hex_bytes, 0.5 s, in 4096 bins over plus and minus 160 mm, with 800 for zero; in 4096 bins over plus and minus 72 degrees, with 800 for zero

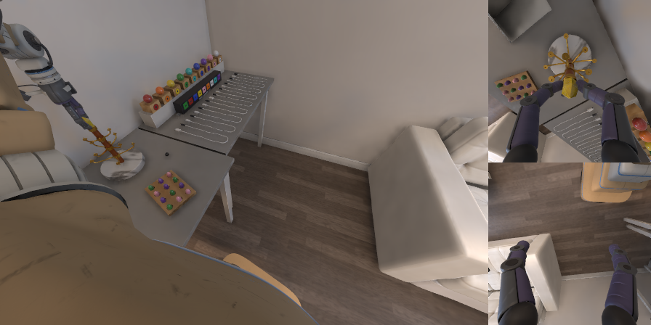R 489 283 -7, 0 100 0, -85 0 53, 126, tips 0 -74 146, 0 74 147. L -545 349 467, -1 100 -1, -57 0 82, 16, tips 0 17 145, 0 -15 146. Base. Head 32 50. Camera 585, 0 77 64, 100 0 0

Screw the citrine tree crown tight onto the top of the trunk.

8008008008008008000008008008008008008007FA80280E7F87F2E2FFDC800800800800800800800800800800800
